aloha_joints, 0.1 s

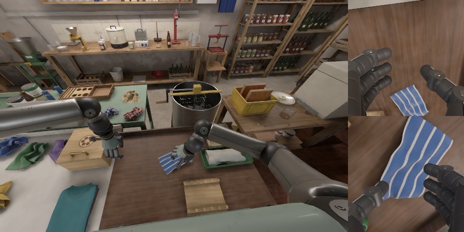R joints 42 35 -64 114 -83 -41 96, 425 -79 99, 17 21 -96, 52 81 27, 49, tips 0 -34 145, 23 33 147, 0 33 147, -23 33 146. L joints 95 50 -110 113 -74 -3 -39, 467 258 186, -1 0 -100, 98 -18 0, 40, tips 0 30 145, 23 -28 147, 0 -28 147, -23 -28 147. Torso joints 851. Base. Camera 135 -8 778, 68 -8 -73, -11 -99 0
[1.662, 0.876, -1.920, 1.968, -1.290, -0.051, -0.674, 0.32, 0.000, 0.030, 0.145, 0.023, -0.028, 0.147, 0.000, -0.028, 0.147, -0.023, -0.028, 0.147, 0.741, 0.610, -1.112, 1.995, -1.457, -0.711, 1.669, 0.39, 0.000, -0.034, 0.145, 0.023, 0.033, 0.147, 0.000, 0.033, 0.147, -0.023, 0.033, 0.146, 0.851, 0.000, 0.000, 0.000]

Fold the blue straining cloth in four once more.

[1.661, 0.877, -1.920, 1.969, -1.289, -0.051, -0.675, 0.32, 0.000, 0.030, 0.145, 0.023, -0.028, 0.147, 0.000, -0.028, 0.147, -0.023, -0.028, 0.147, 0.871, 0.572, -1.233, 1.933, -1.453, -0.604, 1.592, 0.39, 0.000, -0.035, 0.145, 0.023, 0.033, 0.147, 0.000, 0.033, 0.147, -0.023, 0.033, 0.146, 0.851, 0.000, 0.000, 0.000]
